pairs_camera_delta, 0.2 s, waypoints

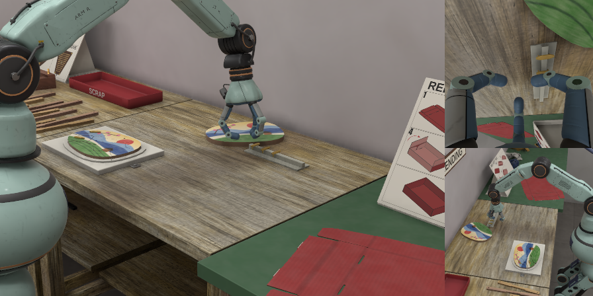R 67 -27 1790, 12 98 15, 99 -13 3, 43, tips 0 -30 133, 26 15 132, -26 15 133. Base. Camera 660, 1 -94 -35

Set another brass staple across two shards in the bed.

position x=+54 y=+9 z=-4 rotation rx=+0.3 ry=-6.4 rz=-2.9 grip=+1 thumb thumb_x=+0 thumb_y=+0 thumb_z=+1 index index_x=+1 index_y=+0 index_z=+0 middle middle_x=+0 middle_y=+0 middle_z=+0 | base forward=+0 left=+0 turn_left=+0.0
